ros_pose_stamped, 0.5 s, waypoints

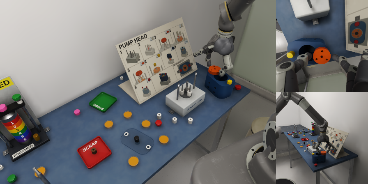R 602 -286 104, 3 0 -100, 100 3 3, 67, tips 0 -46 175, 30 124 157, 0 44 178, -30 124 157. Base. Camera -13 329 703, 70 -23 -68, -37 -92 -7
pose: {position: {x: 0.6018, y: -0.2862, z: 0.1041}, orientation: {x: 0.696, y: 0.717, z: 0.012, w: 0.012}}
gripper: {position: 0.0670}
thumb: {thumb_x: 0.0000, thumb_y: -0.0462, thumb_z: 0.1755}
index: {index_x: 0.0303, index_y: 0.1244, index_z: 0.1573}
middle: {middle_x: 0.0000, middle_y: 0.0441, middle_z: 0.1780}
ring: {ring_x: -0.0303, ring_y: 0.1243, ring_z: 0.1572}
base: {forward: 0.0000, left: 0.0000, turn_left: 0.000}

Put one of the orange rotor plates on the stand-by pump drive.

pose: {position: {x: 0.6015, y: -0.2857, z: 0.1021}, orientation: {x: 0.696, y: 0.717, z: 0.012, w: 0.013}}
gripper: {position: 0.0290}
thumb: {thumb_x: 0.0000, thumb_y: -0.0260, thumb_z: 0.1726}
index: {index_x: 0.0303, index_y: 0.1214, index_z: 0.1593}
middle: {middle_x: 0.0000, middle_y: 0.0155, middle_z: 0.1721}
ring: {ring_x: -0.0303, ring_y: 0.1193, ring_z: 0.1612}
base: {forward: -0.0002, left: 0.0000, turn_left: 0.000}
